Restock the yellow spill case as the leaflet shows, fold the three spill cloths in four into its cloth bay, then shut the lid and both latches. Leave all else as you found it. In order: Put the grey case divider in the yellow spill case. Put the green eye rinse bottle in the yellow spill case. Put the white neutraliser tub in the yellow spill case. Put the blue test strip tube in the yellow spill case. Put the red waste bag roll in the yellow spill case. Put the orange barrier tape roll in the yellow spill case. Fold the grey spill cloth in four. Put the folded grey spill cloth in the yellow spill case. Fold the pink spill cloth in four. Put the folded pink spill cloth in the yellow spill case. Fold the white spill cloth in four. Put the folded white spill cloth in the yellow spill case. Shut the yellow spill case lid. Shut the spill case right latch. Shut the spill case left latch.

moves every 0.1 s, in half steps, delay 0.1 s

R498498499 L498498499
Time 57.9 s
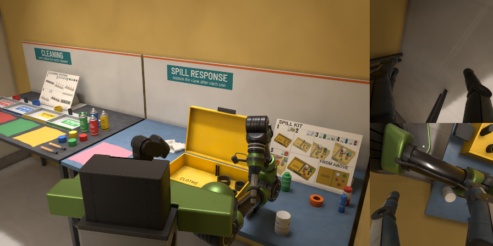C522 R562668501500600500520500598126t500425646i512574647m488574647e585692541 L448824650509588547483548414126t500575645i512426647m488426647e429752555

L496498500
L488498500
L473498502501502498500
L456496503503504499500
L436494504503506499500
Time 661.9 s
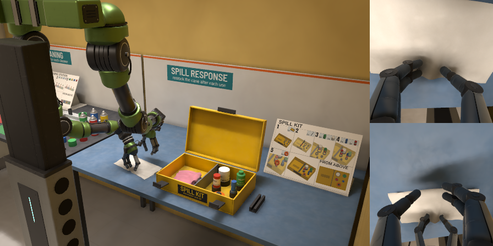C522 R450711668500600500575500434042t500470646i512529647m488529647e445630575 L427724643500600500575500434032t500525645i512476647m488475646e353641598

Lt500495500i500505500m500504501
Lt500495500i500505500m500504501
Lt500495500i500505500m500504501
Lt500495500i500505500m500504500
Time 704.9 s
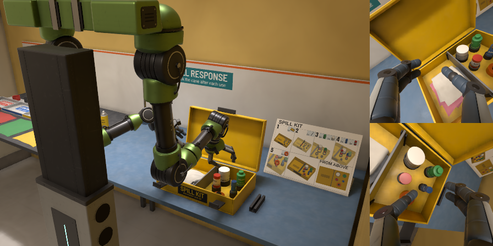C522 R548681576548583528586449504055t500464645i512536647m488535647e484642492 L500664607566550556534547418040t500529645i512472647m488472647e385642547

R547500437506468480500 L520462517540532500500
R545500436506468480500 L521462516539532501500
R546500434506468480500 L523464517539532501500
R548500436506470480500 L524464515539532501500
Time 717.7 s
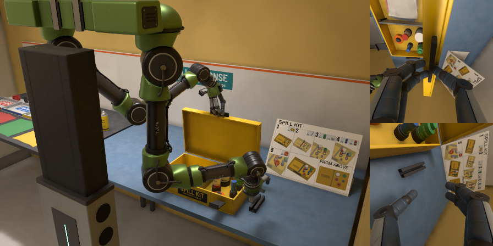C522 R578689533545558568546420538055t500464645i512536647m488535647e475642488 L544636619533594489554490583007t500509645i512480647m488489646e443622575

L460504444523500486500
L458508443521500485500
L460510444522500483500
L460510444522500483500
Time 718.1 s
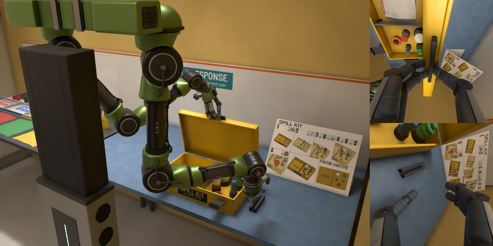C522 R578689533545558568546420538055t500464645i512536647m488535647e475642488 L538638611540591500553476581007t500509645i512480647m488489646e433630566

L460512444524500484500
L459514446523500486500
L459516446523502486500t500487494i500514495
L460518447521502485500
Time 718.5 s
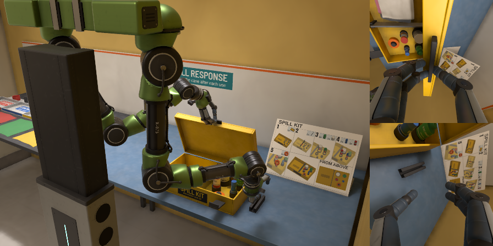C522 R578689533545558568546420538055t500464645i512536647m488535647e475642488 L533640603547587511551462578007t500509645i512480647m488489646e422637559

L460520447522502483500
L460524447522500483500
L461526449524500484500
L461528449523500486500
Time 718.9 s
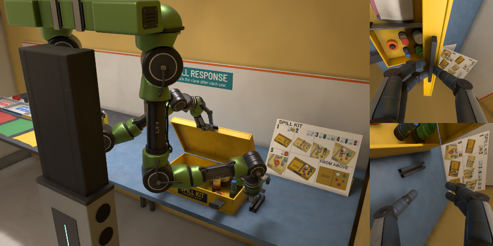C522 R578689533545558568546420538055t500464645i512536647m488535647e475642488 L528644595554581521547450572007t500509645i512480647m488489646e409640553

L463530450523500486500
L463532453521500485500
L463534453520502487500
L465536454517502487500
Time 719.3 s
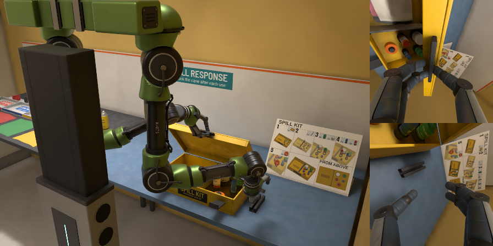C522 R578689533545558568546420538055t500464645i512536647m488535647e475642488 L523649588560574530543438566007t500509645i512480647m488489646e398642551

L465538454516500489500
L466540457516500489500
L466542457515500491500
L467544458515500491500
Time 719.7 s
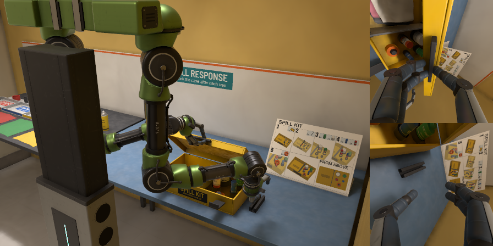C522 R578689534545558568546420538055t500464645i512536647m488535647e475642488 L519655581564567536539430560007t500509645i512481647m488489646e390642550

L468546461514500490500
L471548463514500490500i500505498m500515493
L470550465514500490500
L472552466514500490500
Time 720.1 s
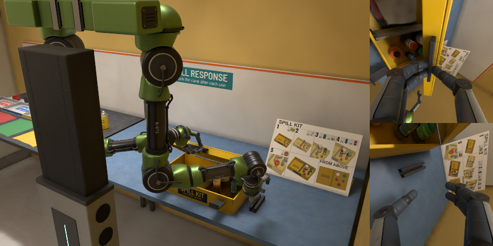C522 R578689533545558568546420538055t500464645i512536647m488535647e475642488 L515663576568561541536424554003t500508645i512487645m488487647e385642550

L474554467514500490500
L474554470514500490500
L476556471514500490500
L477556473514500490500
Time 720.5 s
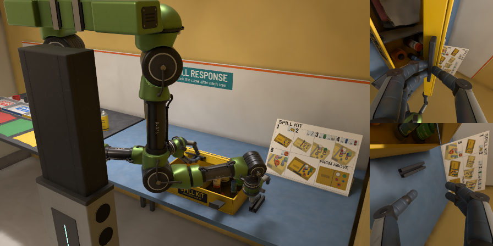C522 R578689533545558568546420538055t500464645i512536647m488535647e475642488 L512671571571554545532418548003t500508644i512487645m488487647e383642551

L478558474515500491500
L479560477513498491500
L481560478513498491500
L481556481513500491500t500489496m500516493
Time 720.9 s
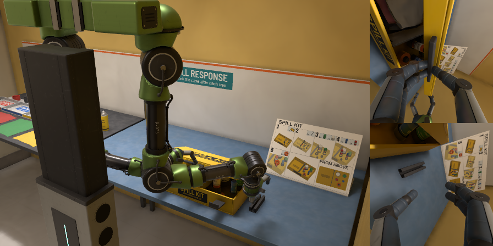C522 R578689533545558568546420538055t500464645i512536647m488535647e475642488 L510680567573547549528413541003t500507644i512487645m488487647e385642551

L484552485513500491500
L484546488510500492500
L488538490508500495500
L488530493505500496500
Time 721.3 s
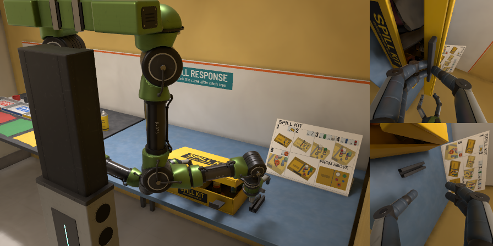C522 R578689533545558568546420538055t500464645i512536647m488535647e476642488 L508688565575540552524409535003t500507645i512487645m488487648e388642550

L492522495504498498500m500518492
hold
L492506497
hold
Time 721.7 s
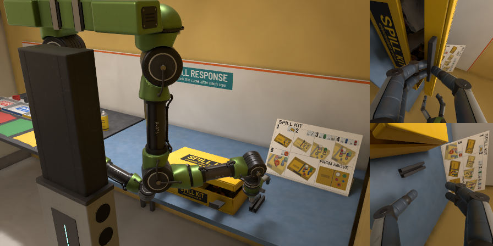C522 R578689533545558568546420538055t500464645i512536647m488535647e475642488 L508691564576538553522408533003t500507645i512487645m488486648e390642550

hold
hold
L494502498500500500500
L494506498501500498500
L492510497502500497500
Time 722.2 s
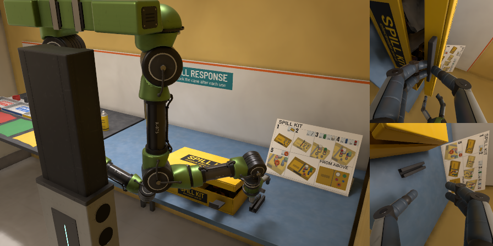C522 R578689533545558568546420538055t500464645i512536647m488535647e475642488 L508692564576537553522408533003t500507645i512487645m488486648e391642550

L492514497504500498500t500491496i500505499m500519491
L490520496505500496500
L490524496506498494500
L492528495509498494500
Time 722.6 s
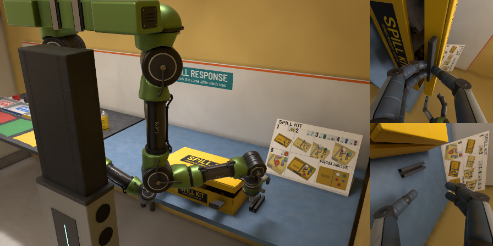C522 R578689533545558568546420538055t500464645i512536647m488535647e476642488 L507694564577534554521407530003t500507645i512487646m488486648e393642549

L490528496509498494500
L492528497509500494500
L492528497509500494500
L492526497509500494500
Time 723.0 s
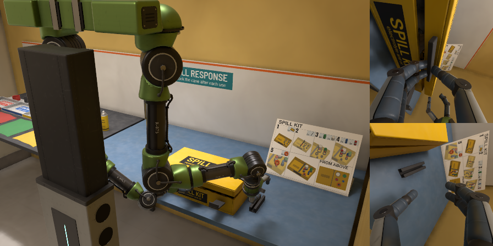C522 R578689533545558568546420538055t500464645i512536647m488535647e476642488 L507699563578529556517405525003t500507645i512487646m488486648e399642547

L492522497
L494518498505498496500
L494514498
hold
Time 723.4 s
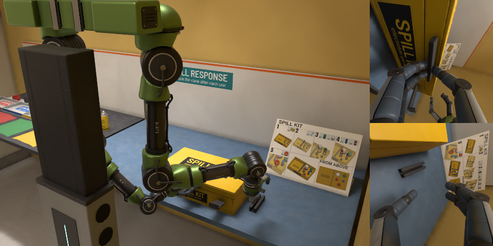C522 R578689533545558568546420538055t500464645i512536647m488535647e475642488 L507701563578525557515403522003t500509645i512488645m488488647e405641545

L494508501500500500500
L494506501t500488495i500502499m500516491
hold
hold
R493498496504500498500
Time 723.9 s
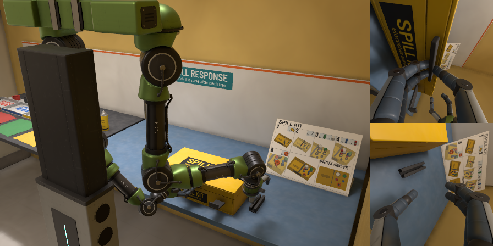C522 R578689533545558568546420538055t500464645i512536647m488535647e476642488 L507702563579524557514403521004t500510646i512489645m488489647e406641545

R488500493508500495500
R481504486515500491500
R474508481520500487500
R467514474528500482500
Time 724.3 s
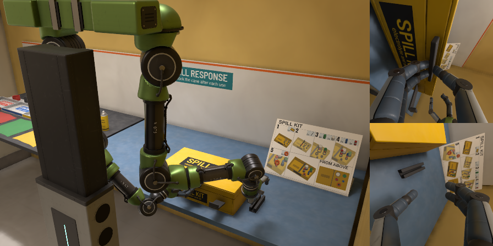C522 R576690532547552572543416533055t500464645i512536647m488535647e472642488 L507702563579524557514403521004t500510646i512489645m488489646e406641545

R460516473532500480500
R457520471535500477500
R456520472537500476500
R456522472538502474500
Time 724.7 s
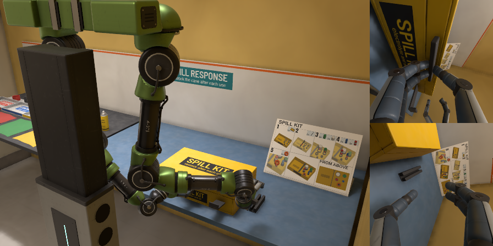C522 R570692528551533580533407517055t500464645i512536647m488535647e463640490 L507702563579524557514403521004t500510646i512489645m488489646e406641545

R456524472538502474500
R450528474537502476500
R446532473535502475500
R442534475537500476500 Li500500499
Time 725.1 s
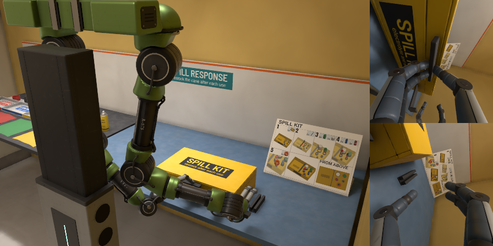C522 R563696524554509584520402498055t500464645i512536647m488535647e459639494 L507702563579524557514403521004t500510646i512489645m488489646e406641545

R441536477537500476500
R441538482538500474500
R439538485535502475500
R435536490531502477500
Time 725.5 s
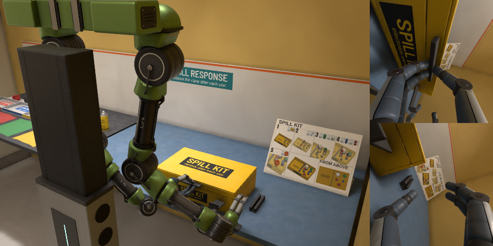C522 R554701521554486583507403478055t500464645i512536647m488535647e462640497 L507702563579524557514403521004t500510646i512488644m488489646e406641545

R434534496526502481500
R430532506521500485500
R429528512516500489500
R432522521513500491500
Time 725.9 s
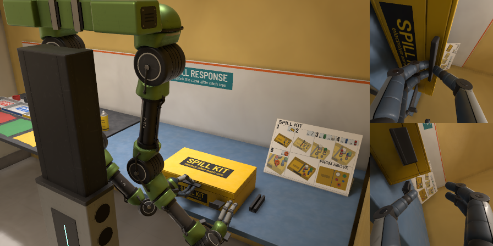C522 R544706521552470580498406466055t500464645i512536647m488535647e466641498 L507702563579524557514403521004t500510646i512488644m488489646e406641545

R435514528
R441508534
R445502534
R454500532
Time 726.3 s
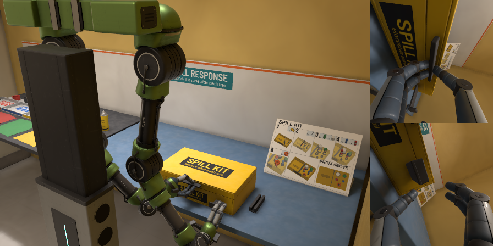C522 R535708525552466579496407463055t500464645i512536647m488535647e463640501 L507702563579524557514403521004t500510646i512488644m488489646e406641545

R462498526
R473498521
R481498514
R486498510
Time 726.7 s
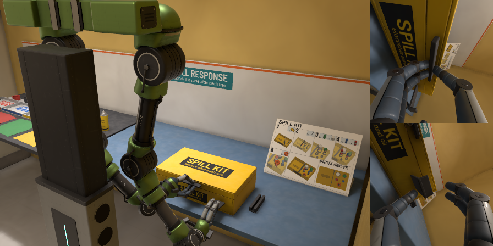C522 R530708529552467579496407463055t500464645i512536647m488535647e459638502 L507702563579524557514403521004t500510646i512488644m488489646e406641545

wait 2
R498500499 Li500500501
hold
Li500505498
hold
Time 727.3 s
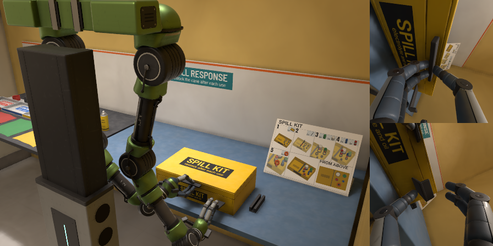C522 R529708530552467579496407463055t500464645i512536647m488535647e458638503 L507702563579524557514403521003t500510646i512489644m488489646e406641545

R500496500
R500494500
R502488501502498501500
R503484502 Lt500487494i500503499
R503480502502498504500
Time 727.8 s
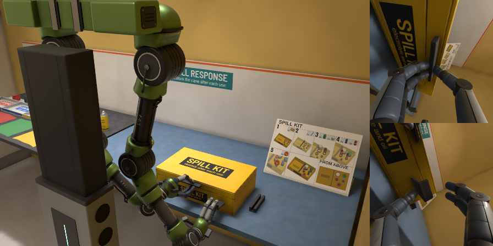C522 R529707530551466579497407463055t500464645i512536647m488535647e457638503 L507702563579524557514403521003t500510646i512489644m488489646e406641545

R502476504502498508500
R503474502504498509500
R505472503503498511500
R507474504504496509500
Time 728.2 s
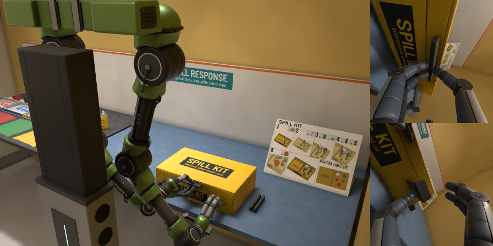C522 R530703530552468579501408462056t500463645i512536647m488535647e454637503 L507702563579524557514403521003t500510646i512489644m488489646e406641545

R506474506503496511500
R507474507505496510500
R508474510505498510500
R510476511505498510500
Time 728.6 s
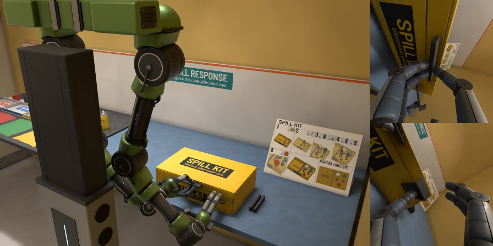C522 R532699531552470580508409460056t500462645i512536647m488535647e451636502 L507702563579524557514403521003t500510646i512489644m488489646e406641545

R510478514503498511500
R511478512503496511500
R512480515503496511500t500502500
R512482515504496509500
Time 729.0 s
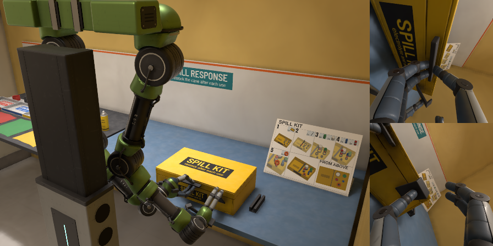C522 R533696533553472580514410459056t500462645i512536647m488535647e448635499 L507702563579524557514403521004t500510646i512489644m488489646e406641545

R514482516504498509500
R515484517504498509500
R515486517504498509500
R513488517504496509500
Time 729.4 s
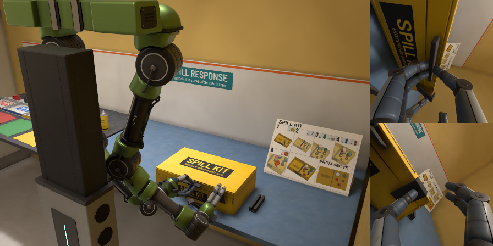C522 R536694536553473580519411458055t500463645i512536647m488535647e447635496 L507702563579524557514403521004t500510646i512489644m488489646e406641545

R512492515504498509500
R509494513503498507500
R506496509501498506500t500499500
R504496505
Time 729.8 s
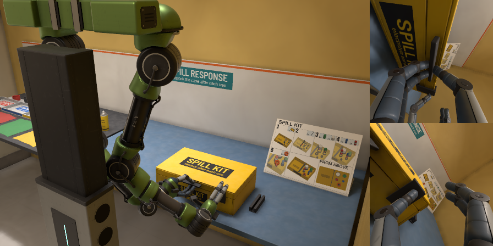C522 R537693538553474581524413457055t500464645i512536647m488535647e447636493 L507702563579524557514403521004t500510646i512489644m488489646e406641545

hold
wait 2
R501500503
hold
R503500507
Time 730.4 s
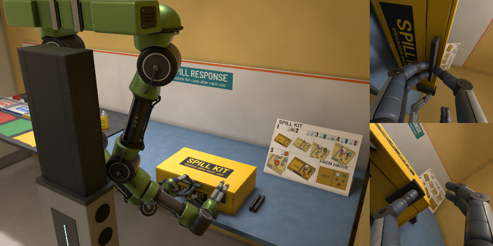C522 R538693539553475581524413457055t500464645i512536647m488535647e447636492 L507702563579524557514403521004t500510646i512489644m488489646e406641545

hold
R503498507
Li500502499
R504498505t500498501
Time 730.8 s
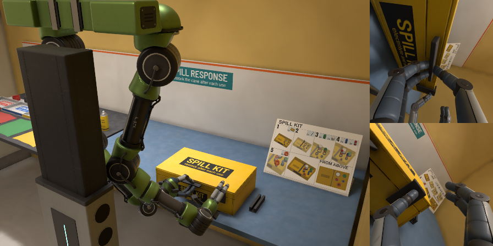C522 R538693539553475581525413457054t500465645i512536647m488535647e447636492 L507702563579524557514403521004t500510646i512489644m488489646e406641545

Rt500497501
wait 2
R503498499t500496501 Lt500493497i500501499m500508496
R501502491 Lt500501500i500501500m500501500
R498506480t500496501 L493506500t500502500i500498500m500499500
R496510469 L492504497t500502500i500497500m500497500
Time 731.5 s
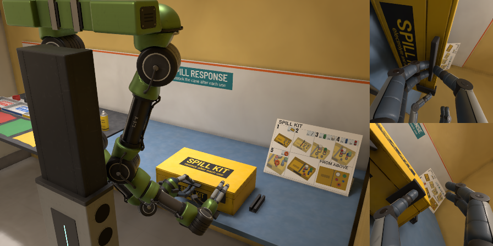C522 R538693538553475581525413457056t500463646i512536647m488535647e448636493 L507702563579524557514403521006t500512646i512489644m488489647e406641545

R491512459t500500499 L486502491t500502499i500495500m500496499
R488514452t500502500 L481500486t500508499i500491501m500491500
R487516449 L476500478t500518499i500482502m500484501
R489516450t500501500 L471498475t500524499i500477502m500479501
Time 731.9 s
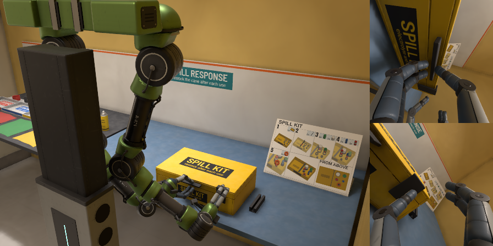C522 R537695532553475581524413457056t500462646i512536647m488535647e451637500 L505702561578525557515403522018t500518645i512483645m488483646e404641545

R490514456 L472498473t500517500i500483501m500484500
R491510461 L472498473t500508500i500492500
R492508471 L479498477i500498500
R495506478 L482498484
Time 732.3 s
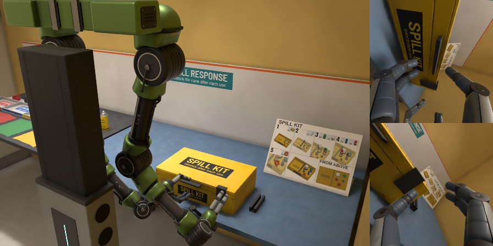C522 R536697525553475581524413457056t500463646i512536647m488535647e456637504 L501702557578525557515403522055t500537645i512464646m488465647e401642545

R497504486 L488498490
hold
hold
hold
